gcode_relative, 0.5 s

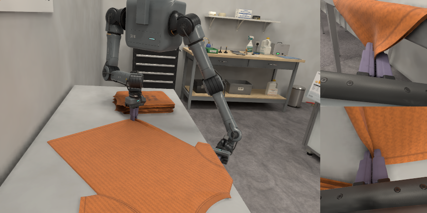R 254 86 815, 1 0 -100, 97 -23 1, 6. L 274 563 730, 100 4 -1, 4 -100 -6, 7. Base. Camera 1227 828 1344, -81 -48 -35, -54 84 8

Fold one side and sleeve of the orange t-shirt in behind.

T1 G91 G1 X0.5 Y-0.1 Z1.0 A0.0 B0.0 C0.0 S6.9
T2 G91 G1 X-18.7 Y20.8 Z12.8 A17.0 B2.5 C4.4 S4.4
